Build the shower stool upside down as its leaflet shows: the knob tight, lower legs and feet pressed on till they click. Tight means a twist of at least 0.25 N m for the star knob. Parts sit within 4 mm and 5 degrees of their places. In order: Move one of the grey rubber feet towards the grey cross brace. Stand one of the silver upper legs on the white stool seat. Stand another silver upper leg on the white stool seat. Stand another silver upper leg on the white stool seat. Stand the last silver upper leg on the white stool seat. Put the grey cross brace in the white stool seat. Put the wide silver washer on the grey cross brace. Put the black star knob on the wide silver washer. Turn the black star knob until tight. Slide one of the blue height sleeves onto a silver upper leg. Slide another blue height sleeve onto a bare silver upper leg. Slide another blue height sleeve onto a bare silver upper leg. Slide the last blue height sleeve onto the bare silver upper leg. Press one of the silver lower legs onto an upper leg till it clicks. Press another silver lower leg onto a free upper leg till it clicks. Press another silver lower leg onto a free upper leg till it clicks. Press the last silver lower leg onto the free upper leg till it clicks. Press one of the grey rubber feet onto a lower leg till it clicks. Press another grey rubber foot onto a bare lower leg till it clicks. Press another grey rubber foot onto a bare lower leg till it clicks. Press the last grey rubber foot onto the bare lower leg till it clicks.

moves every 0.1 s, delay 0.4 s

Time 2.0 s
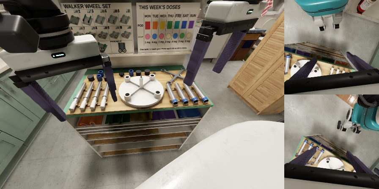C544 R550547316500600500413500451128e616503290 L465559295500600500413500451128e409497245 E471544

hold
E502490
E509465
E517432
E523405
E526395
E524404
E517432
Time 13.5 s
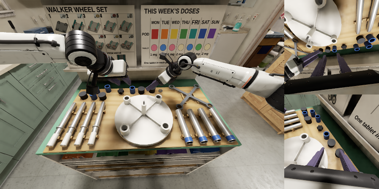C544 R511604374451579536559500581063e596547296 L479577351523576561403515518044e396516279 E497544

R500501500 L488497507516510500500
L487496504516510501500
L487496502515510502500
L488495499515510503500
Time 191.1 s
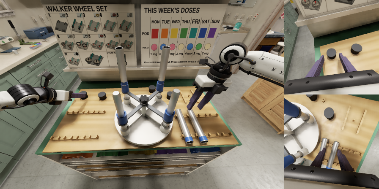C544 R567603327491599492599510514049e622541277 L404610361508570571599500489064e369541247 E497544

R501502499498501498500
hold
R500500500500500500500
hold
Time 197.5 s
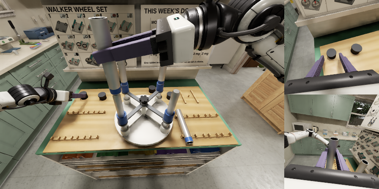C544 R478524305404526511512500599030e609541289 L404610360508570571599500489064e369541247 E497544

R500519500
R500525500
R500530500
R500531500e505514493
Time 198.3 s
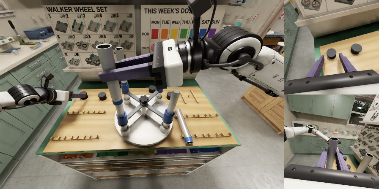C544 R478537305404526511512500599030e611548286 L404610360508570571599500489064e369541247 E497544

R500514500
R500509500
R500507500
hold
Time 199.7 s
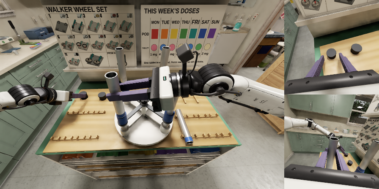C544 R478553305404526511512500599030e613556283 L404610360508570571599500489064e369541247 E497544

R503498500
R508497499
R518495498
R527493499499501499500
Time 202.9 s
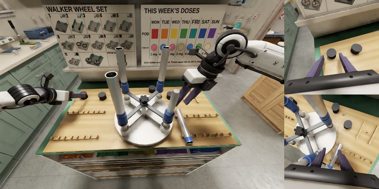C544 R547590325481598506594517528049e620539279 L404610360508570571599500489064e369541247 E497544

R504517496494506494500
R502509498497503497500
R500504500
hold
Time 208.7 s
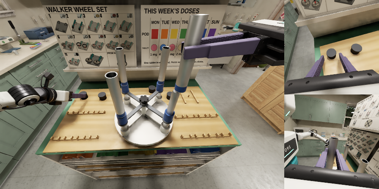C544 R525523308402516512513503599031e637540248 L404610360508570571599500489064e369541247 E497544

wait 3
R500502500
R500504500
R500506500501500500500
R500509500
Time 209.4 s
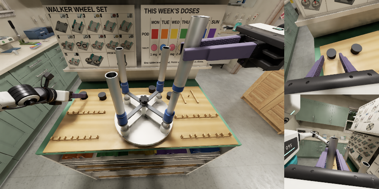C544 R524523308402514511511500599031e637540248 L404610360508570571599500489064e369541247 E497544

R500515500
R500520500
R500525500
R500529500
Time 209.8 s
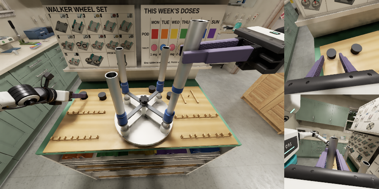C544 R524526308402514511511499599031e637541247 L404610360508570571599500489064e369541247 E497544

R500531500
R500531500
R500529500
R500526500
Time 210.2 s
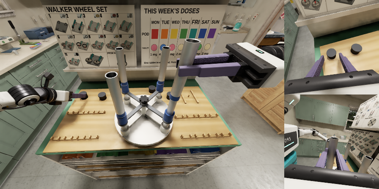C544 R524535308402514511511500599031e638541245 L404610360508570571599500489064e369541247 E497544

R500519500
R501514500
R501509500
R500506500
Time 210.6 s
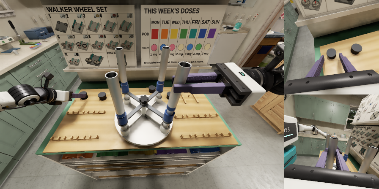C544 R524549308402514511511500599031e638543242 L404610360508570571599500489064e369541247 E497544

hold
hold
R500503501
R500500501
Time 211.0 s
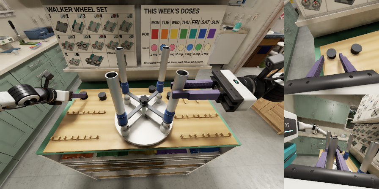C544 R524552308402513511511500599031e638543242 L404610361508570571599500489064e369541247 E497544

hold
hold
hold
R500500500500500500519
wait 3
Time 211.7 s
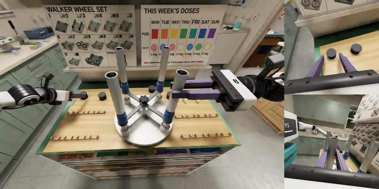C544 R524552308402513511511500599031e638543242 L404610360508570571599500489064e369541247 E497544

hold
hold
R501500500 L500502501
R503499500 L501504504
R509499499 L502509510
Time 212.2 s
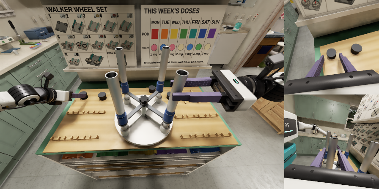C544 R524552308402514511511500599050e638543242 L404610360508570571599500489064e369541247 E497544

R516498498 L502515516
R521497498 L502517517
R522497498 L502514515
R517497498 L501510510501500500460
R510498498 L500506506501500500460
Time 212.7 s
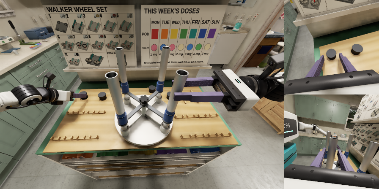C544 R527552307402514511511500599050e639541239 L404613364508570571599500488064e371542251 E497544

R505500499 L500503503500500500460
hold
L500500500500500500460
L500500500500500500490
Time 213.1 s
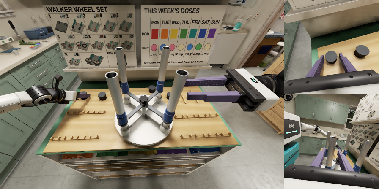C544 R535550307402514511511500599050e640537234 L405618369508569572599500488064e373544256 E497544

L500500500500500500490
L500500500500500500490
hold
hold
hold
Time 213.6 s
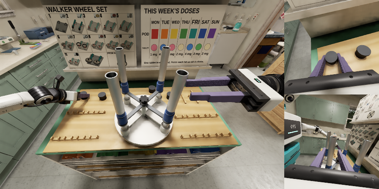C544 R536551307402514511511500599050e640537234 L405619370509569572599500488048e373544257 E497544

hold
R501502503500501499500 L500497500
R503506508500501498500 L501493499
R506514520499502497500 L505482497500501500500
R507523532498504496500 L509471493500503500500
R507529540498505494500 L517464486500507500500
R506532544498505493514e492520531 L524462481500510500500
R506532546498505493500e490517532 L528462478500513500500
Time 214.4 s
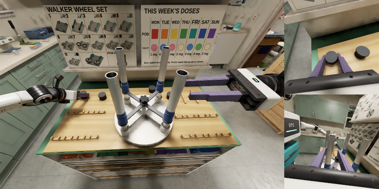C544 R537552309402516512512500599050e640537235 L406616369509569571599500488048e373544256 E497544

R506532547498506493500 L531463476499514500500
R505533547498507492500 L532463475499515500500
R505534547498507492500 L532463476500516500500
R503534547498507491500 L531463476500517499500e498490491
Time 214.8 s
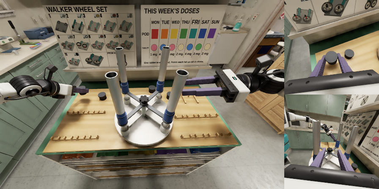C544 R540567330405526518519502598056e636548249 L416598362519569570597500474048e369538248 E497544

R499534546498507491500 L531463476499517500500
R494535544498508491500 L531463476499517500500
R489536543498508491500 L532463476500517500500
R484535540498507491500 L531461477500518499500
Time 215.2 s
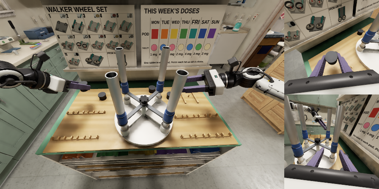C544 R542580348410535524527503596064e631553260 L428584352532569565590500455048e368536244 E497544

R479535536498507491500 L531461477500518499500
R476532531498506492500 L531462476500518500500
R476528524499505494500 L531462475500518500500
R482519515500504496500 L531463475499518500500e508485515
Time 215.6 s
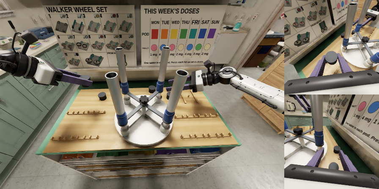C544 R538596367418548531536502593064e621558274 L441568341547569555576501434048e368532243 E497544

R490510508 L532464474499518500500e509483515
L532465473500517499500
R500500501 L533467473500517499500
L534470471500518500500
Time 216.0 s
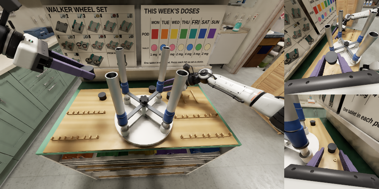C544 R528609379425556535543501590064e608560285 L455551331560569540555501416048e370528247 E497544

L534474471500517500500
L532482472500515499500
L528490475500513499500
L520498481500509500500
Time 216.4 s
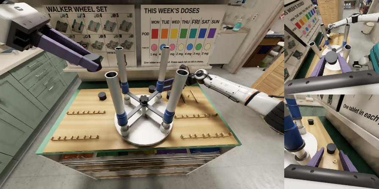C544 R527610380426557536544500590064e606561287 L469536319568570522531500405048e374521254 E497544

L512504488499505500500
L506505494499503499500
L502503498
L501501500
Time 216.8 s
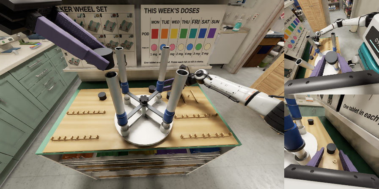C544 R526610380426557536544500590064e606561287 L483529306571570507509501400048e380516262 E497544

hold
hold
hold
hold
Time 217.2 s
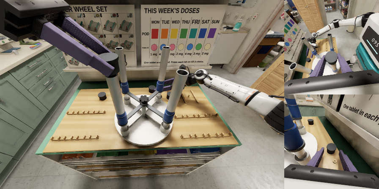C544 R527610380426557536544500590064e606561287 L485530305572569504506500400048e381516263 E497544

L499502500
L499503500
L499506500
L499508500500500501500
L500509500e498499497
L500508500
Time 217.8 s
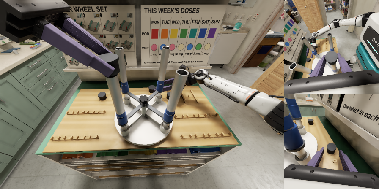C544 R527610380426557537544500590064e606561287 L484531305572569504506500400048e380517263 E497544

L500509500
L500510500
L500511500
L500510500
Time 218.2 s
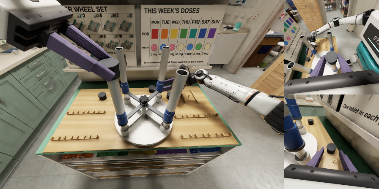C544 R527610380426557537544500590064e606561287 L484535305572570504506500400048e380517262 E497544

L499507500
L499506500
L500506501
hold
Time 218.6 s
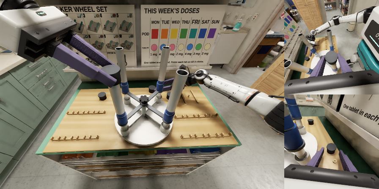C544 R527610380426557537544500590064e606561287 L484539305572569504506500400048e379519261 E497544

L500503501
L500501500
L500500500
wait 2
L500500500500500501516
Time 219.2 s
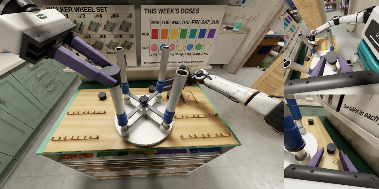C544 R526610380426557537544500590064e606561287 L484539305572569504506500400048e378519261 E497544

hold
hold
hold
hold
hold
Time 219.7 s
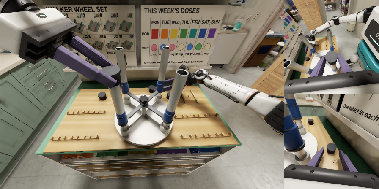C544 R526610380426557536544500590064e606561287 L484539305572570504506500400048e379519261 E497544

R498502501 L499499500
R495504502 L497498500
R490508504 L494494500
R484512507499501500500 L489490500
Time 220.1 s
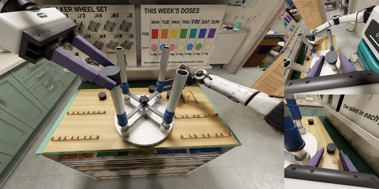C544 R527610380426557537544500590064e606561287 L484539305571570504506500400064e379519262 E497544

R482514509 L486487499
R484513508 L485485499
R489509506500500499460 L488488499
R494505504501500499460 L493493500
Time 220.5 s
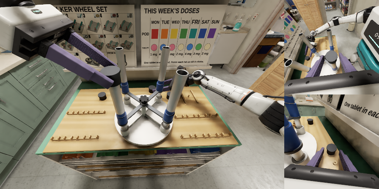C544 R522614382426557536545500589064e601563289 L481537305571570504506500400064e378519260 E497544

R497503502501500500460 L497497500
hold
hold
R500499500500500500460
